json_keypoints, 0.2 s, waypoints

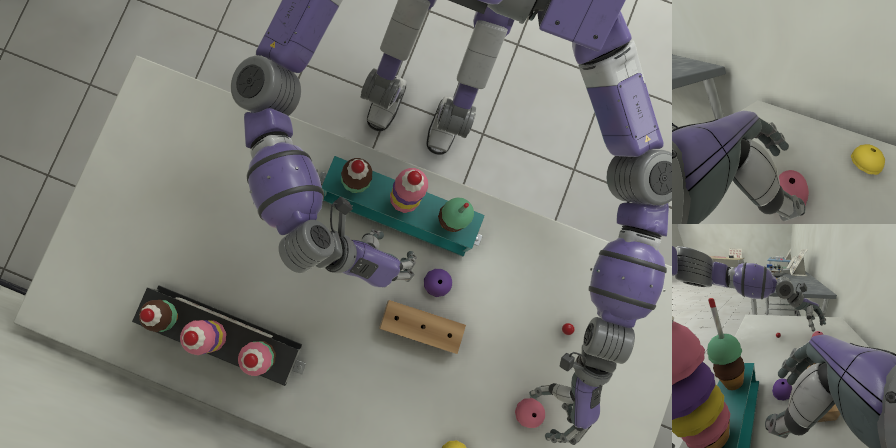R 531 58 925, -47 16 -87, 32 95 0, 51, tips 15 14 124, 24 80 126, 6 79 125, -10 40 66. L 709 448 813, 40 -41 -82, -71 -70 1, 66, tips 15 -6 124, 24 -87 125, 7 -87 125, -10 -40 66. Base. Camera 695 16 2256, -12 -5 -99, -37 93 0
{"right": {"points": [586.8, 38.3, 1028.9, 519.7, 24.2, 924.3, 542.1, 91.0, 924.7], "thumb": [14.9, 14.0, 124.5], "index": [23.9, 80.1, 125.8], "middle": [5.8, 78.9, 125.3], "ring": [-10.2, 40.3, 65.8]}, "left": {"points": [660.7, 497.4, 911.6, 678.4, 417.9, 813.6, 739.2, 478.4, 813.0], "thumb": [14.5, -6.2, 124.4], "index": [24.1, -86.8, 125.3], "middle": [6.7, -87.2, 125.3], "ring": [-9.9, -40.0, 65.8]}, "base": [0.0, 0.0, 0.000]}

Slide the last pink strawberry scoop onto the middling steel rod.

{"right": {"points": [599.1, -6.6, 1011.9, 538.6, -18.3, 904.0, 561.4, 42.3, 904.1], "thumb": [14.9, 20.0, 123.5], "index": [23.9, 76.1, 124.8], "middle": [5.8, 75.9, 124.3], "ring": [-10.2, 40.7, 65.6]}, "left": {"points": [660.6, 497.5, 911.5, 678.2, 417.8, 813.5, 739.3, 478.6, 812.9], "thumb": [14.6, -5.9, 124.4], "index": [24.1, -87.0, 125.3], "middle": [6.7, -87.4, 125.3], "ring": [-9.9, -40.3, 65.5]}, "base": [0.1, 0.1, 0.000]}
